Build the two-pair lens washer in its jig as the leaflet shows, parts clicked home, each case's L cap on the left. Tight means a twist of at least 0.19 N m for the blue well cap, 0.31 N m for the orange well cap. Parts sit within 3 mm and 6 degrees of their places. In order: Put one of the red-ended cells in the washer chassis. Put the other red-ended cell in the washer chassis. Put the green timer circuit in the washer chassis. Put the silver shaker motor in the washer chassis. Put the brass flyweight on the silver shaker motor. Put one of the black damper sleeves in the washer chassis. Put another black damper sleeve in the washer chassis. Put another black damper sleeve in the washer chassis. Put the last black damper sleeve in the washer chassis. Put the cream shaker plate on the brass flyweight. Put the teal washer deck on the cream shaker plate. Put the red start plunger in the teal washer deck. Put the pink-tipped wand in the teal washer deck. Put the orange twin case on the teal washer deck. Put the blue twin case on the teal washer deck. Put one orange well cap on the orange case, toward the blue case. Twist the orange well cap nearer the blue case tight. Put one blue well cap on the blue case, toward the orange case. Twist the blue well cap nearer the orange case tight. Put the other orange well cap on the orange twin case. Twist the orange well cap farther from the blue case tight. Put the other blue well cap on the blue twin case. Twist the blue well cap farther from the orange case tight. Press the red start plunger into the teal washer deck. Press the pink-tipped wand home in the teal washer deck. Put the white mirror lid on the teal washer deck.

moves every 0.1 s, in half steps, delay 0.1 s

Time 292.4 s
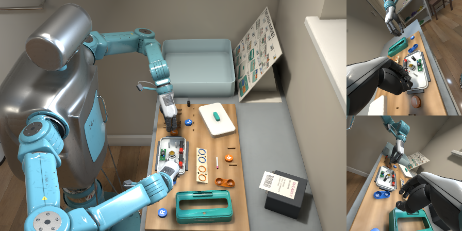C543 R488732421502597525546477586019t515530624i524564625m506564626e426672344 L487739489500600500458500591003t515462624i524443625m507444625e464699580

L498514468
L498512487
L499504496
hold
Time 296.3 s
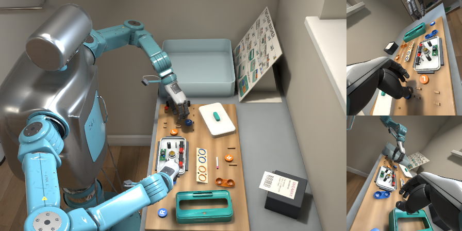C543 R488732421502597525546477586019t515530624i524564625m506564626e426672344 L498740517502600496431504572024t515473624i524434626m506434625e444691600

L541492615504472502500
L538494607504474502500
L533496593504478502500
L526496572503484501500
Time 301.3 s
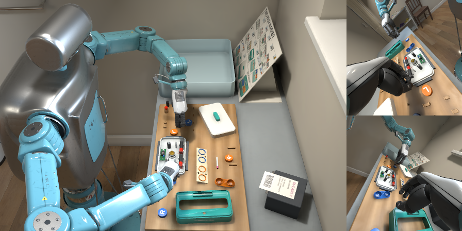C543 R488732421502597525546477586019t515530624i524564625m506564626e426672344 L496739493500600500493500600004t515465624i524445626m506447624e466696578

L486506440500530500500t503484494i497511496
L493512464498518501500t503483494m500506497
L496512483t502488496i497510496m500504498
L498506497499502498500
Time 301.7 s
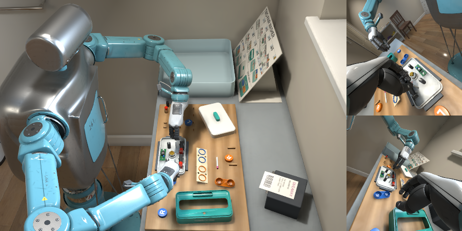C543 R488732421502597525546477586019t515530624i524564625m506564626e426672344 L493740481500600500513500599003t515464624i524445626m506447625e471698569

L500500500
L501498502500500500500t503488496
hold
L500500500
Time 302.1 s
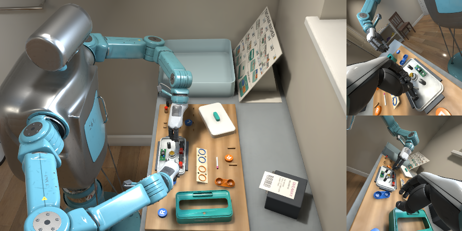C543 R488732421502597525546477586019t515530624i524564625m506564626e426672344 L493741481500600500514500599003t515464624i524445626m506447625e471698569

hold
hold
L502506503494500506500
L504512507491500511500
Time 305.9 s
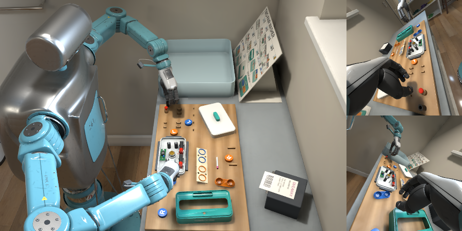C543 R488732421502597525546477586019t515530624i524564625m506564626e426672344 L486738538500600499442501581023t515472624i524434626m506434625e422678610

L494496549503482501500
L497500524502492499500
L500502507
hold
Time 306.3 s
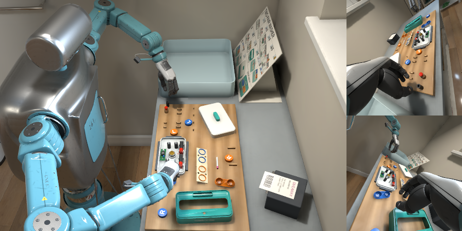C543 R488732421502597525546477586019t515530624i524564625m506564626e426672344 L485738547500600500433500574023t515472624i524434626m506434625e416674611

hold
hold
L495522496
L491546494
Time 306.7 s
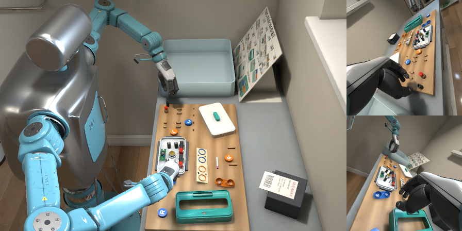C543 R488732421502597525546477586019t515530624i524564625m506564626e426672344 L485738547501600500433500574023t515472624i524434626m506434625e417675611

L493556493498500501500
L495554496
L496542498
L499526498
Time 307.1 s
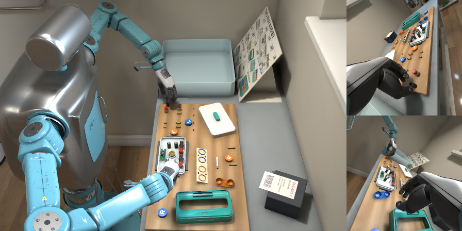C543 R488732421502597525546477586019t515530624i524564625m506564626e426672344 L484750546500600499433500574023t515472624i524434626m506434625e419678611

L500512500
hold
hold
L500500500t500498500i500504499m500502500
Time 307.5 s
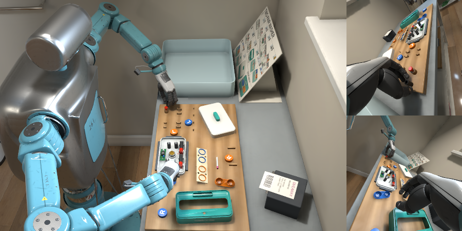C543 R488732421502597525546477586019t515530624i524564625m506564626e426672344 L484752546500600499433500574023t515472624i524434626m506434625e419679611

Lt500496500i500506499m500504500
Li500505500m500504500
Lt500496500i500503500m500504500
Lt500497500i500504500m500504500
Lt500497500i500504500m500504500
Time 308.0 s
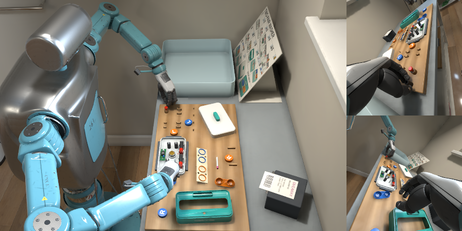C543 R488732421502597525546477586019t515530624i524564625m506564626e426672344 L484752546500600499433500574013t515468624i524440625m506439625e419679611

Lt500497500i500504500m500505500
Lt500499500m500505500
Lt500501500i500499500m500505500
Lm500505500
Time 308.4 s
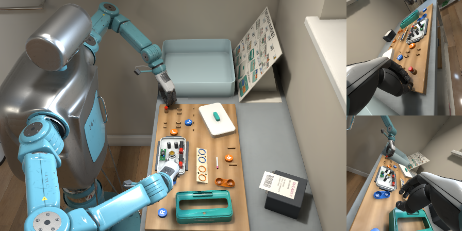C543 R488732421502597525546477586019t515530624i524564625m506564626e426672344 L484752546500600499433500574008t515467624i524443625m507444625e419679611

Lt501492498i499504499m500502499
Lt501486496i499507498m499504497
Lt501490497i499506498m500501498
Lt501492498i499507498m500501499
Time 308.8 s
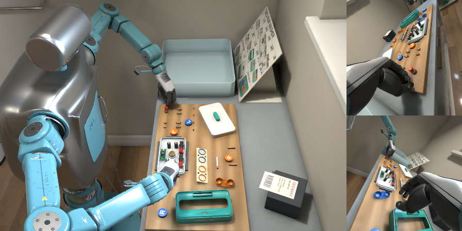C543 R488732421502597525546477586019t515530624i524564625m506564626e426672344 L484752546500600499433500574003t515464624i524442626m506448624e419679611

Lt502491497i498508497m500501499
Lt502489497i498509497m500502499
hold
L500498500i498510497
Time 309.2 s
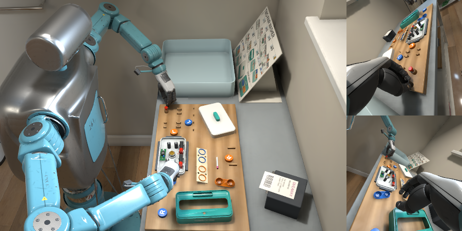C543 R488732421502597525546477586019t515530624i524564625m506564626e426672344 L484752546500600499433500574003t514463624i524442626m506448623e419679611

L500482500m500502499
L501462497
L503442483500506500500
L504436463501512502500t503488496i498511496
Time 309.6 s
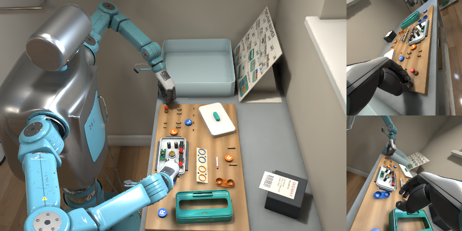C543 R488732421502597525546477586019t515530624i524564625m506564626e426672344 L484746545500600500433500574003t514463624i524442626m507448623e419677611

L508456432500524500500
L510484407500534500500e581542477
L511498394500536500500e596550464
L511500394500538500500
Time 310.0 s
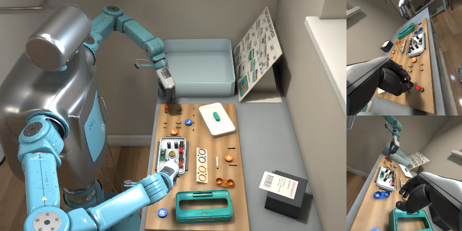C543 R488732421502597525546477586019t515530624i524564625m506564626e426672344 L485739529500600500449500586002t514463624i525443626m507448623e434685606

L508500393500538500500
L510500392499538498500
L510500392499538498500
L511500394500536500500t504488496m499502500
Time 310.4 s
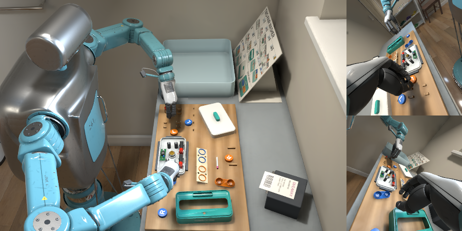C543 R488732421502597525546477586019t515530624i524564625m506564626e426672344 L488739506500600500475500597002t514463624i525443626m507448623e454695592

L511500394498536501500
L510498392498538501500t505486495i497512495e573510403
L510498392499538498500t505485495i496514495m500502499
L511498394499536498500t505483494i496515494m500503499
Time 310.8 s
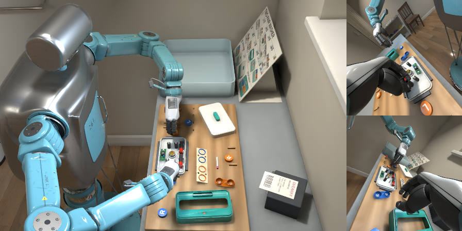C543 R488732421502597525546477586019t515530624i524564625m506564626e426671344 L490739483499600500503500600001t515463624i525443626m506449624e470698571

L509500402500534500500m500502499
L508502415500530500500i497516493m500502499
L505508439499520498500
L503512464499512498500
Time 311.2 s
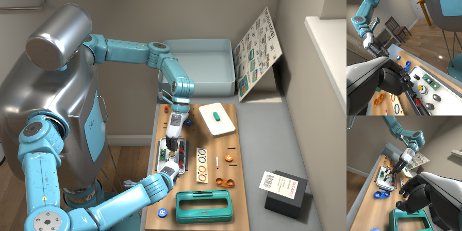C543 R488732421502597525546477586019t515530624i524564625m506564626e426671344 L492739463499600500527500596000t514462624i525443626m506451623e477699551

L500510486
hold
Lt506483493i495516493m500500501
L501500502
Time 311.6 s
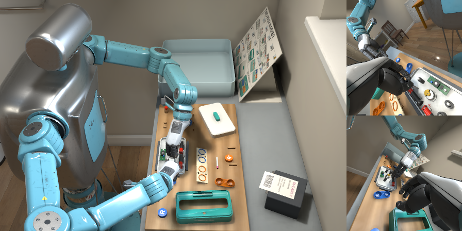C543 R488732421502597525546477586019t515530624i524564625m506564626e426671344 L492741460500600500530500595000t514462624i526443626m506451623e478699548

hold
hold
hold
L504506502496500508500
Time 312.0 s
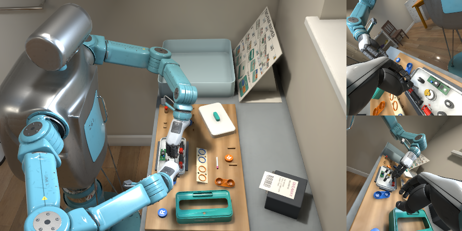C543 R488732421502597525546477586019t515530624i524564625m506564626e426671344 L492741460500600500530500595000t514462623i525443626m506451624e478699548

L509512503493500514500
L507516503495500511500
L503520501t507483494i495518492
L500526500
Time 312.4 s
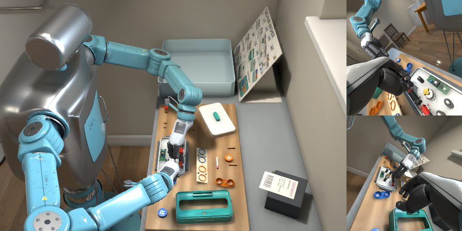C543 R488732421502597525546477586019t515530624i524564625m506564626e426671344 L493743461493600497530505595000t514462623i525443626m506451624e476702548

L500534500i496517493
L500534500
L500528500
L500516500i496519492m500499500
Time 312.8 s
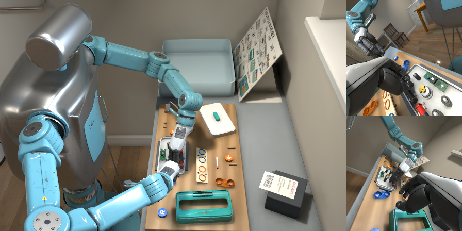C543 R488732421502597525546477586019t515530624i524564625m506564626e426671344 L493750461493600497530505595000t515462624i524442626m506451624e475705548

hold
hold
L500506500
Lt506486495i495513495
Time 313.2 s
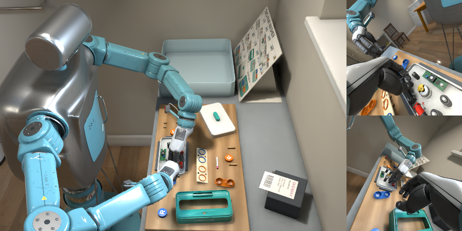C543 R488732421502597525546477586019t515530624i524564625m506564626e426671344 L493751460493600496530505595000t514462624i526444626m506451623e475706548

Lt502495499i498504499m500500501
Lt500501500i500499500m500499500
Lt500501500m500498500
Lt500501499i501499499m500497500
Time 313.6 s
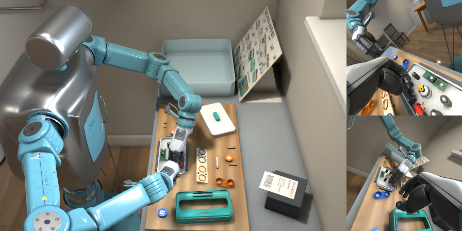C543 R488732421502597525546477586019t515530624i524564625m506564626e426672344 L493751460493600496530505595002t514464624i526442626m506452622e475706548

Lt501502500i500498500m500496501
Lt501505500i500494500m500490502
Lt502508501i499494500m501484504
Lt501505500i499496500m501482504
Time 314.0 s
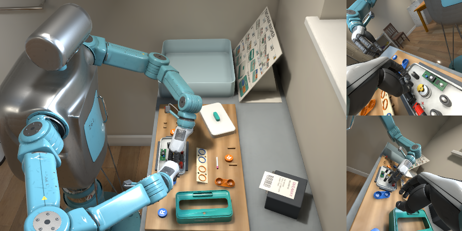C543 R488732421502597525546477586019t515530624i524564625m506564626e426672344 L493751461493600497530505595010t514468624i526438626m506446622e475706548

Lt501502500i498499500m501491502
Lm500499500
Lm500503500
Rt500496501i500506502m500497497 Lt500499500
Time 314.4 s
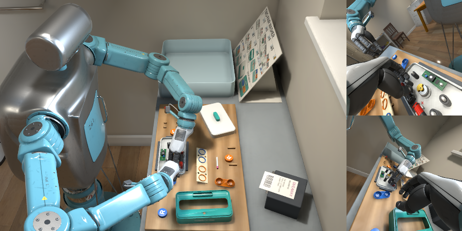C543 R488732421502597525546477586019t515530624i524564625m506564626e426671344 L493751461493600497530505595021t515471624i524436626m507434625e475706548

Rt500483503i498520503m499485485
Rt500469501i497533500m499482469
Rt500464498i494533497m500485459
Rt500473496i494522496m501494469
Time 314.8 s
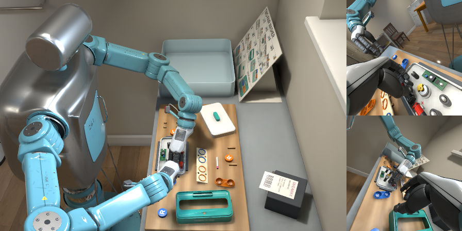C543 R488732421502597525546477586045t515508627i522590628m505547602e426671344 L493751461493600497530505595019t515470624i524436626m507436625e475706548

Ri494510497m501498484
Ri497503499m500499494
Rm500500495
R502502503499498503500t500502501i500498501 L500496500
